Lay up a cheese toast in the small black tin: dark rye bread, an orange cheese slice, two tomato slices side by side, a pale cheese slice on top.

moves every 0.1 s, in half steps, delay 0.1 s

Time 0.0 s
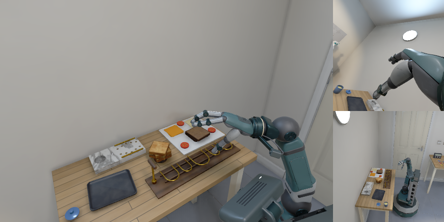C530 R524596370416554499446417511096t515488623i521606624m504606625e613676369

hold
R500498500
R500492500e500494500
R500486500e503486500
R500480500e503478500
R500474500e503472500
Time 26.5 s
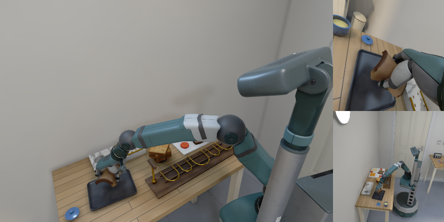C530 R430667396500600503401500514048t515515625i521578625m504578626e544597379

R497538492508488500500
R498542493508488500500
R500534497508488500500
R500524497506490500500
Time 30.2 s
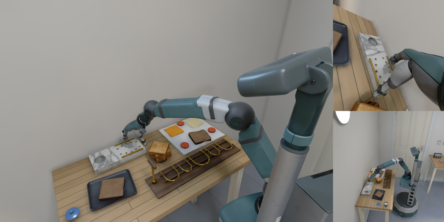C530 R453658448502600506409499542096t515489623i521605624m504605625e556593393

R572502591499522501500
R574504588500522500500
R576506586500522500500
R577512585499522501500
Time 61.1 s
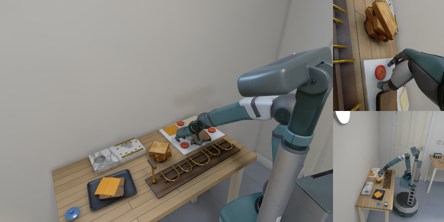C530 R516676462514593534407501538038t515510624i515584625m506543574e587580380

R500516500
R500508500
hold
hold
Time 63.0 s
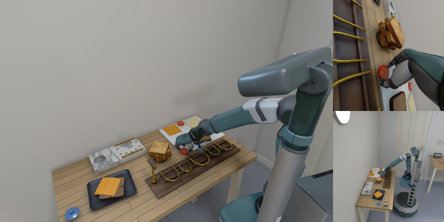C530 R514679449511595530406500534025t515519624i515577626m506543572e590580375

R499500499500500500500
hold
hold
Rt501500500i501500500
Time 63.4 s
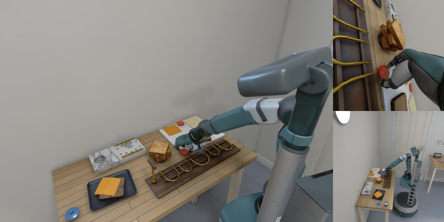C530 R514679448511595530406500534026t515519624i515576625m506543572e590580375

Rt500496500i500503500m500500502
Rt500493500i500505500m500500503
Ri500505500
hold
hold
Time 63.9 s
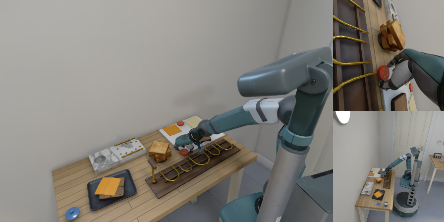C530 R514679448511595530406500534035t515512624i515581625m506543574e590580375

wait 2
R500504500
R500508500
hold
R500502500
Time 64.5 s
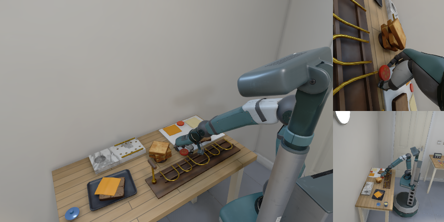C530 R514680448511595530406500534035t515512624i515582625m506543574e589580376

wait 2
Rt501506500i500494500
Ri500489500
Ri500493500
Rt500504500i500495500
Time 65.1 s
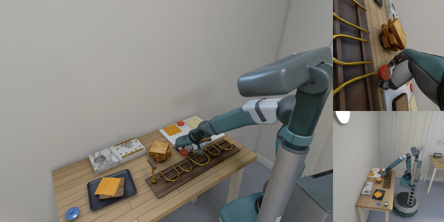C530 R514680448511595530406500534029t515516624i515576625m506543574e589580376

Ri500501500
Rt500504500
Rt500505500
Rt500505500
Rt500501500
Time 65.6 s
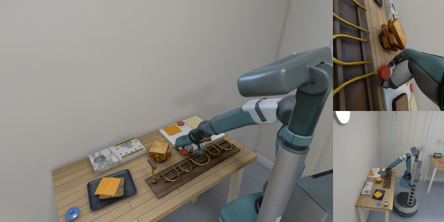C530 R514680448511595530406500534027t515519625i515578625m506543574e589580376

Rt500501500i500497500m500500499
Rm500500498
hold
R500498500m500500498
R500488500
R500474500
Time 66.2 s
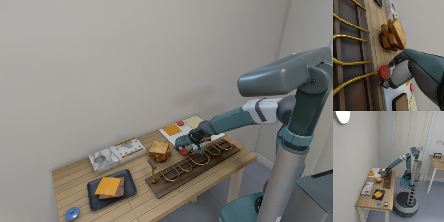C530 R514679448511595530406500534027t515518625i515577626m506543572e589580376

R501460499i500497500
R501446499
R494430497501498501500t500503500
R484420494500496500500
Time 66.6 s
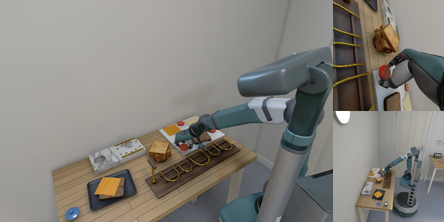C530 R513670448511595531406500534027t515518625i515577626m506543572e593579372

R454436483500488500500
R422460470500482500500t500503499i501497499
R403482464500478500500
R399494460500478500500
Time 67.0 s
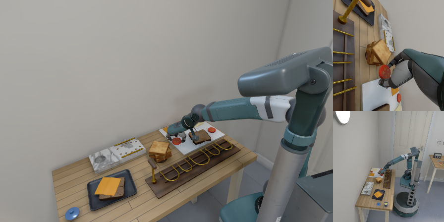C530 R499657443508594532403500522026t515518624i515577625m506543572e591580373

R398498457500480500500i500497500
R398500455501480501500
R401500452501480501500
R402502447500480500500t500503500
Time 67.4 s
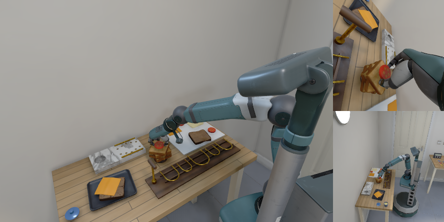C530 R477657434503594533400501507026t515518624i515577625m506543572e580581379

R405502439499482501500
R410504433500482503500
R414504428500480503500
R415506427501482501500
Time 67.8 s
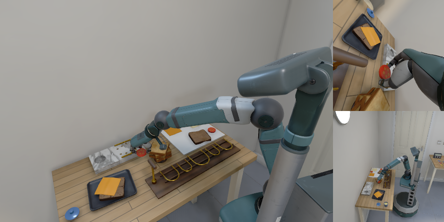C530 R458657421498594533400500493026t515518624i515577625m506543572e568585380

R419512425500482500500
R425518422500482500500
R430524419500484503500
R433530419500484503500
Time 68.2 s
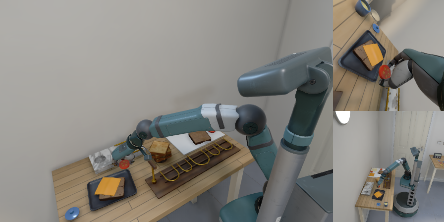C530 R441661405494594533402501480026t515518624i515577625m506543572e556590379

R439532424500484503500
R450528433500488500500
R465520450500492500500
R478512467499494501500
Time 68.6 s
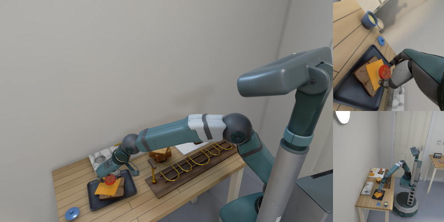C530 R430667392491594532404501471026t515518624i515577625m506543572e546595376

R488506481
R492504488
R497502495500498500500
hold
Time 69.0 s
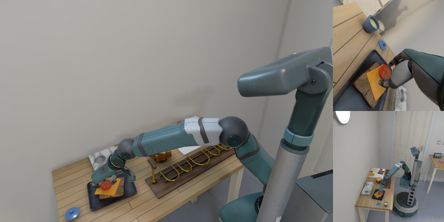C530 R428668389490594532405500469026t515518624i515577625m506543572e545596375

hold
hold
R501514499
R503526497
R501530499
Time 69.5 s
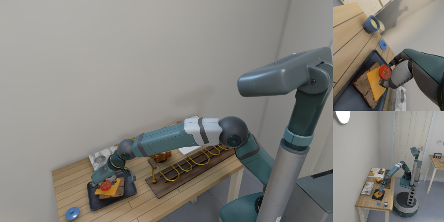C530 R428670389490594532405500469026t515518624i515577625m506543572e544597375

R501524501
R501520501
R500514500500500503500
R501508499
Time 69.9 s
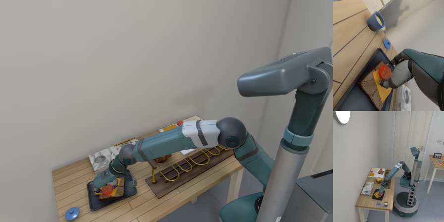C530 R428675389490594532405500469026t515518624i515577625m506543572e544597376

R501502499500500500500
hold
hold
hold
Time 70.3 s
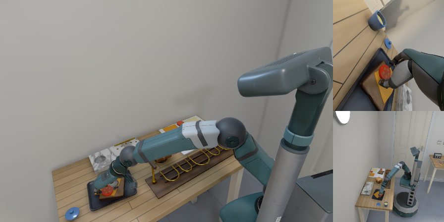C530 R428676389489594532405500469026t515518624i515577625m506543572e543597375

Rt500501500i500499500
Rt500495500i500504500m500500502
Rt500492500i500507500m500500503
Rt500492500i500507500
Ri500504500
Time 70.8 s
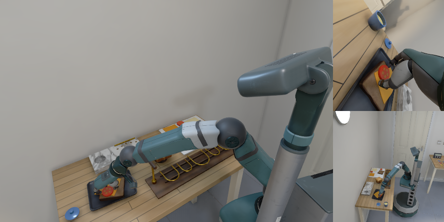C530 R428676389489594532405500469034t515513625i515581625m506543574e543597375

hold
hold
R501496501
R500476503496506502500
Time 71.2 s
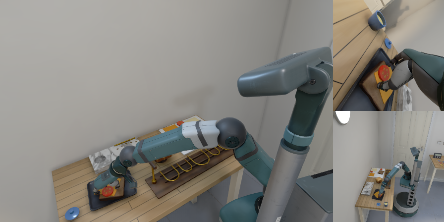C530 R428676389489594532405500469039t515510625i515584625m506543574e544597375

R500454503492510500500
R505434512490514499500
R513424528489518501500
R529438555489522501500
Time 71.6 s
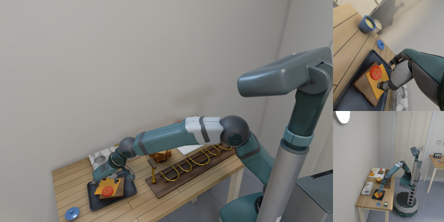C530 R429663392492596526402497479039t515509625i515584625m506543574e547595376

R541464580490526502500
R548484594490530502500
R549492598490530502500
R551496599490530502500
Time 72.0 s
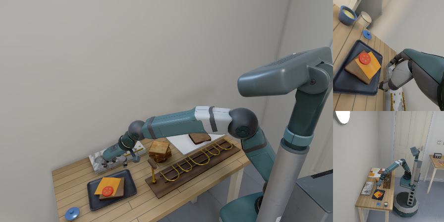C530 R439658410495598520400495501039t515509625i515584625m506543574e555591381

R550498601490532502500
R551496599490532502500
R554498599490532502500
R558498597492532503500
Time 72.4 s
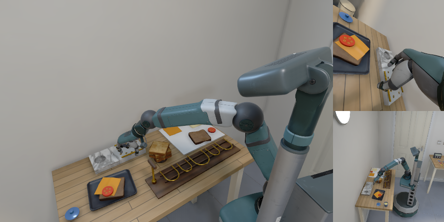C530 R449657427497599514403494522039t515509625i515584625m506543574e559589384

R563498594492532503500
R571498588492532503500
R575500584492532503500
R579500579492532503500
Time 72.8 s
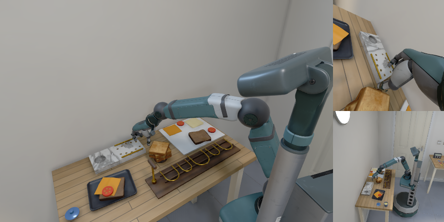C530 R462657446497600507411494546039t515509625i515584625m506543574e565587388

R584500578492532503500
R585500576493532505500
R585500576492532506500
R586502575492534506500
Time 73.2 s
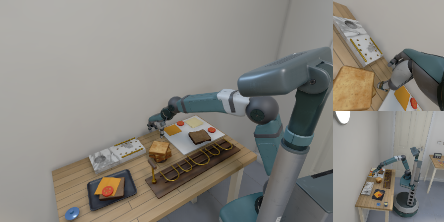C530 R479657462494600502425494566039t515509625i515584625m506543574e572585389

R589504572492534506500
R591506566493532505500
R595508561495532506500
R599510554493534507500
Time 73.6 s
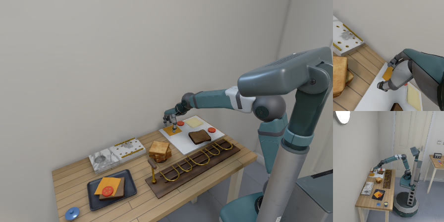C530 R500659477489599498447496585039t515509625i515584625m506543574e579584390

R602512548493534507500
R603514547495534506500
R606516544495534506500
R607518539496534507500
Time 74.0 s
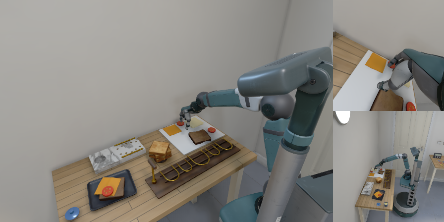C530 R519661485483598497468497595039t515509625i515584625m506543574e583583389

R607518537496534507500
R607522531496534507500
R606526525496534507500
R600526520497530506500
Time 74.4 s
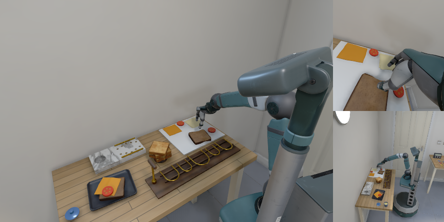C530 R543666493475597499497500600039t515509625i515584625m506543574e589582388

R591524515499522501500
R567520509500514500500
R544512507500508500500
R527508506499504499500
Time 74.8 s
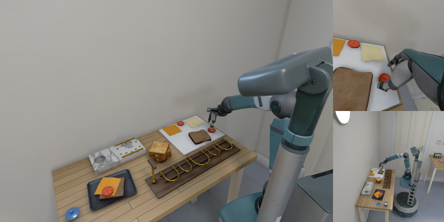C530 R557670495474596502509500600039t515509625i515584625m506543574e591581388

R517504502499502499500
R510502501
hold
hold
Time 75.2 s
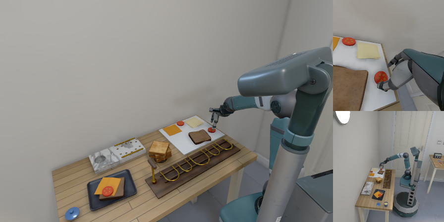C530 R560671495474597502510501599039t515509625i515584625m506543574e591582388

hold
R500512497501500501500
R501526496
R500530497
R500524500
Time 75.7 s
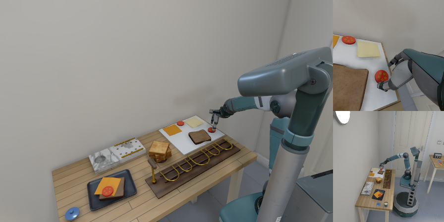C530 R560675495474597502511500599039t515509625i515584625m506543574e591582390

R500518500
R501514499
R500508500
hold
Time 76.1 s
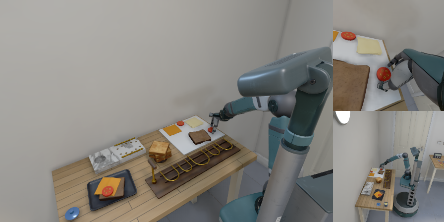C530 R560678495474597502511500599039t515509625i515584625m506543574e591582391

R500500500
hold
Rt500507500i500494500
Rt500513500i500488500
R500502500i500488500
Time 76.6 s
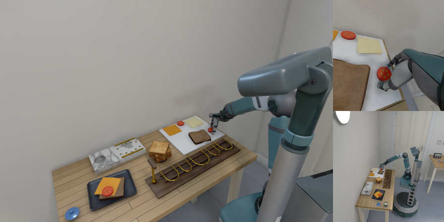C530 R560678495474597502510500599035t515512625i515581625m506543574e591582391

Rt500502500i500499500m500500499
Rt500502499i500498499m500500498
hold
Rm500500498
Rt500503500
R503500500
R511500494500498497500
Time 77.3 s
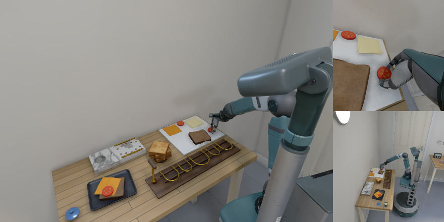C530 R559679495474597502510500599027t515518624i515575625m506543572e591582392

R520502486500498494500
R531502480500498494500
R538502475500500494500
R541502472500500494500
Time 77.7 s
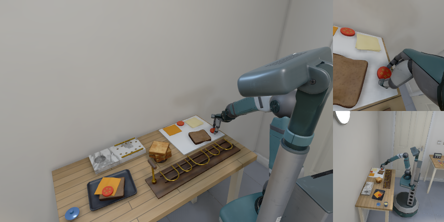C530 R563679492477597502509500600026t516519624i515576625m506543572e592582389

R540502474500500494500
R536502478500500494500
R529502483498502496500
R518500492
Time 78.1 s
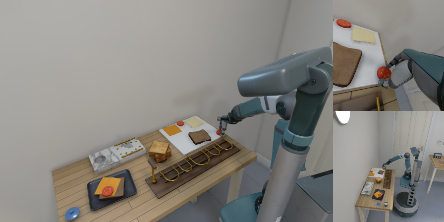C530 R572679486481598502510500600026t516519624i515576625m506543572e594580382

R507500498
hold
hold
hold
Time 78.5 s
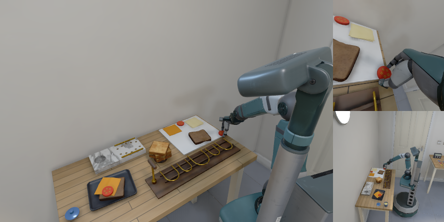C530 R574679485482598501510500599026t516518624i515576625m506543572e594580382

Ri501498500
Rt499500500i501500501
Rt499496500i500503501m500500502
Rt500494500i500505500
